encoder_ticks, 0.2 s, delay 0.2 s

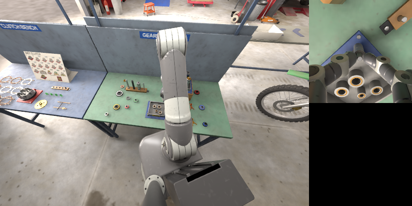R joints 8 42 -11 117 3 31 127, 484 -145 63, -8 -2 -100, -94 -32 8, 10, tips 0 -19 176, 30 95 176, 0 15 178, -30 95 176. Torso joints 916. Base. Head -19 58. Camera 6 134 891, 51 -17 -84, -33 -95 0
2135,2521,1921,3378,2087,2402,3491,10,0,-19,176,30,95,176,0,15,178,-30,95,176,916,0,0,2048,1832,2703

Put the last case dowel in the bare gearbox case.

2143,2481,1916,3393,2056,2426,3443,32,0,-29,176,30,118,162,0,27,178,-30,117,163,916,0,0,2048,1833,2703
